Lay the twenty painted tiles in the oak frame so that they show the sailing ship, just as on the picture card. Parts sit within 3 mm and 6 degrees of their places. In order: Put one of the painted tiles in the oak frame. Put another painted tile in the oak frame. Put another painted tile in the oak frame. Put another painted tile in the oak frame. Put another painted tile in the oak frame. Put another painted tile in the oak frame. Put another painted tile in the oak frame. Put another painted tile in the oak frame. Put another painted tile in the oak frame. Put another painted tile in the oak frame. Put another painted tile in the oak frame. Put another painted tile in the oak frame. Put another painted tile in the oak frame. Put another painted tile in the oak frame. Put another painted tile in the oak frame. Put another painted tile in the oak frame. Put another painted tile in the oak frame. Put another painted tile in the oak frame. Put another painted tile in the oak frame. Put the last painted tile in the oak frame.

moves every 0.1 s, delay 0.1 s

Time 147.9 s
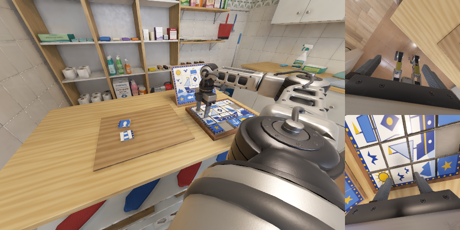C536 R539592377500600500539500408066e587537323 L411542251500600500562500579110e399500181 E448536

R470489495500488500500
R458492493500484500500
R447496492500479500500
R440499491500476500500
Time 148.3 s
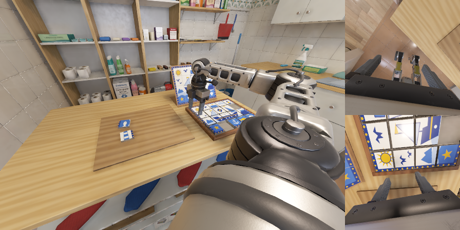C536 R526587375500600500554500416066e581537329 L411542251500600500562500579110e399500181 E448536

R437501489500475500500e460498526
R437501489500475500500e456496524 Le500498500
R437500489500475500500e454496521
R437499490500475501500e448497519
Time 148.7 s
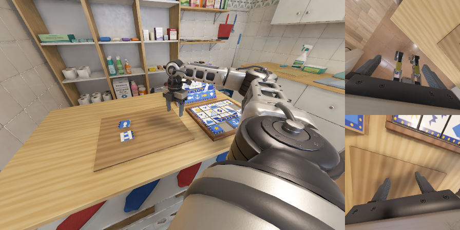C536 R499588371501600500581499442066e564537340 L411543251500600500562500579110e399500181 E448536

R437500490500475501500
R437501489500475500500
R436504489500475500500
R438507490500476501500
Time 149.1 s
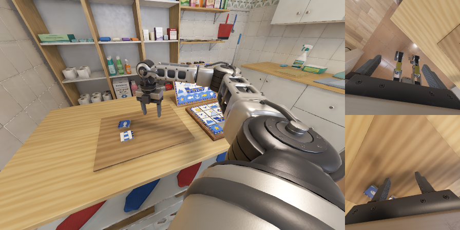C536 R471587366501600500597499477066e540536347 L411542251500600500562500579110e399500181 E448536

R445510491500478501500
R454511492501482501500
R467509495501487501500
R478506497500491500500
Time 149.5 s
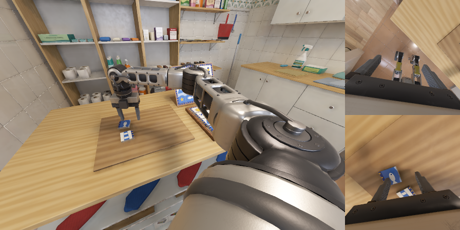C536 R446591362500600500599500511066e516537346 L411542251500600500562500579110e399500181 E448536

R489503499
hold
R500500500500500501500
hold
